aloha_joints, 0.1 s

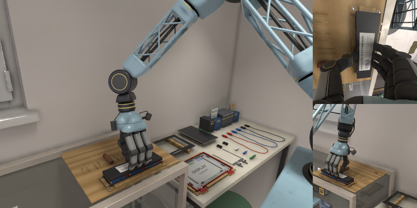R joints 20 41 40 111 -25 50 -139, 604 133 49, -21 5 -98, -97 12 21, 43, tips 0 -35 175, 30 32 178, 0 32 178, -30 32 178. Torso joints 646. Camera 106 544 465, 65 -69 -31, -73 -69 1
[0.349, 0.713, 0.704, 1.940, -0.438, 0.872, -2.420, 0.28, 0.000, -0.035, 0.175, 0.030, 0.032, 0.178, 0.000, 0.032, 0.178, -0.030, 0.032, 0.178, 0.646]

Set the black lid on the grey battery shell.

[0.338, 0.701, 0.698, 1.957, -0.448, 0.850, -2.402, 0.19, 0.000, -0.028, 0.173, 0.030, 0.028, 0.177, 0.000, 0.027, 0.177, -0.030, 0.027, 0.177, 0.646]
